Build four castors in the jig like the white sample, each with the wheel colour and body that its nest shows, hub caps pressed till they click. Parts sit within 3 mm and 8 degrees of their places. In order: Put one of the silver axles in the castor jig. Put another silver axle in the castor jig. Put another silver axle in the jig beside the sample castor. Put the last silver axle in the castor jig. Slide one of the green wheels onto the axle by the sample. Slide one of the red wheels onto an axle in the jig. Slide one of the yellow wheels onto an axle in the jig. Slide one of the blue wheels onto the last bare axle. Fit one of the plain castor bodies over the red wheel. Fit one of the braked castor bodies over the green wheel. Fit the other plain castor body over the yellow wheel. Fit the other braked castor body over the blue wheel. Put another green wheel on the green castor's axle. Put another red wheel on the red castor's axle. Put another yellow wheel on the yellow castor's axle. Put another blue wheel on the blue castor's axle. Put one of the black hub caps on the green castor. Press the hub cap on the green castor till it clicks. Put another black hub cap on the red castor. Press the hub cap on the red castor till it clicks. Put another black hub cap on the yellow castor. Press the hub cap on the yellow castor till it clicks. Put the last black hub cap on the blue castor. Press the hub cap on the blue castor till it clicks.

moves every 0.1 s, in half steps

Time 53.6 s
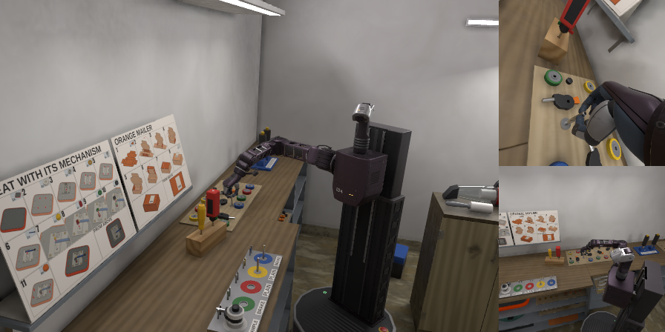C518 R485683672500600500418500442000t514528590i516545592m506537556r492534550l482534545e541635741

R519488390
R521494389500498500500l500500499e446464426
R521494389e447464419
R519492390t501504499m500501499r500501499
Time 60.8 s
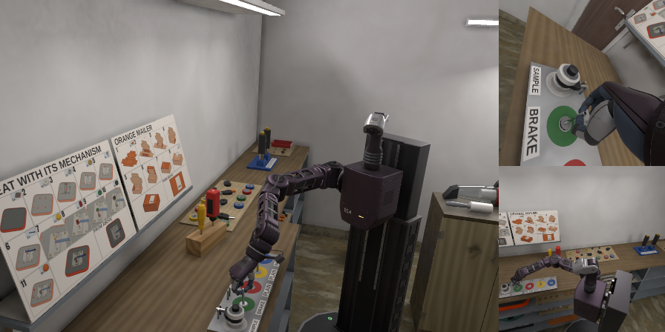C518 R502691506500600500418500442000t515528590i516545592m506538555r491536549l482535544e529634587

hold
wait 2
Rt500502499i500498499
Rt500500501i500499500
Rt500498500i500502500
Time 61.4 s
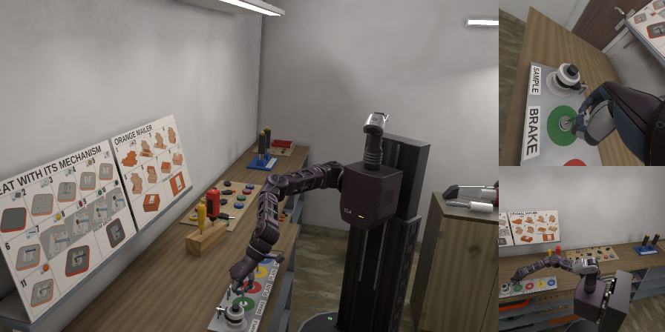C518 R502692506500600500418500442001t515528590i516545592m506538555r491536549l482535544e529634587

Rt500496500i499505500
Rt500492500i499512499m500500502r500500501l500500501
Rr500500503l500499503
Rt499496500i499507500m500499506r500498505
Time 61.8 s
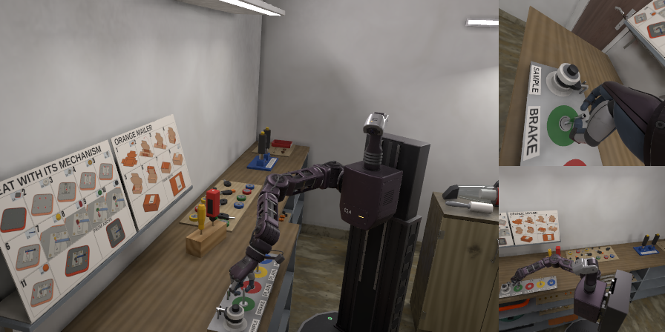C518 R502692506500600500418500442010t515523591i515552592m506538555r491536549l481535544e529634587

Rt500501500i500502500l501498504
R503488501t500503500r500500502l501499503
R502466504m500500503r500500502
R504450522e485460523
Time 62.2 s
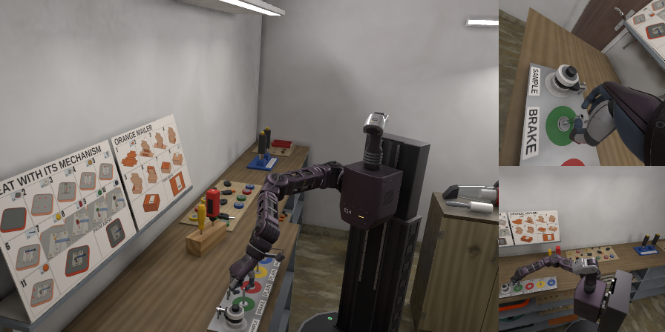C518 R502689507500600500418500442011t514523591i515556591m506537561r491535554l482533549e529632587

R509448554l500500501
R509458587500502500500
R509476605500504500500r500499501
R509490614500506500500
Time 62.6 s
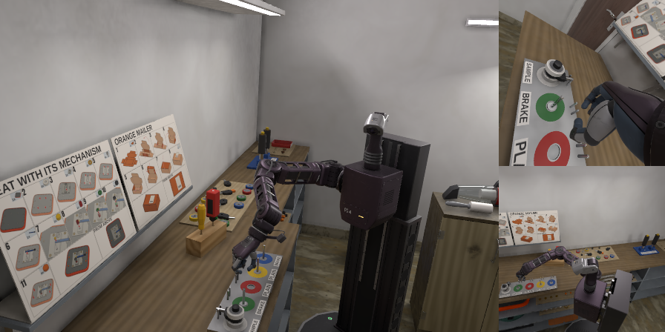C518 R504681522500600500418499443011t514523591i515556591m506537562r491534555l482533550e521623603

R511496617502508499500
R511498617502510499500e478484605
R509496618502508499500e485488605
R507498617502508499500e491494609
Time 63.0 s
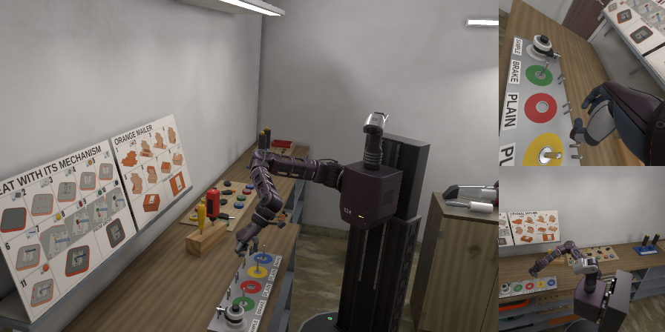C518 R505680546499600499415499448011t514523591i515556591m506537562r492533556l482533550e516620625

R502498617502508499500e499500610
R499498616502508499500e506506615
R498498617502508499500e515510615
R495498616502506499500
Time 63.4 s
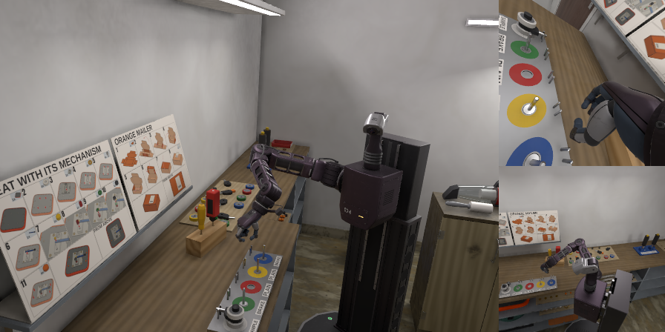C518 R505680570500600500412500453011t514523591i515556591m506537562r492533556l482533550e517621648

R491500616502506499500
R487498614
R483498615502504499500
R480498613500508500500
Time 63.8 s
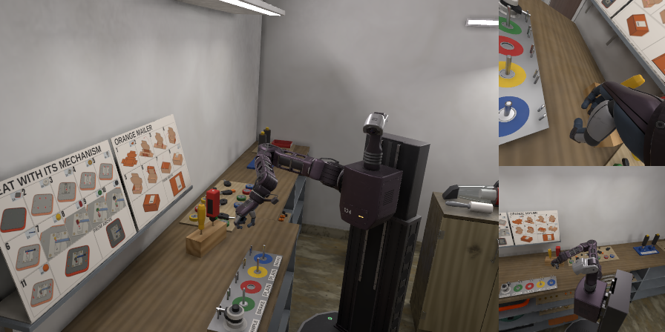C518 R502679591500600500411500455011t514523591i515556591m506537562r492533556l482533550e526628673

R475498613500518500500
R470498611503520501500
R466498608503518501500
R461498606502514499500
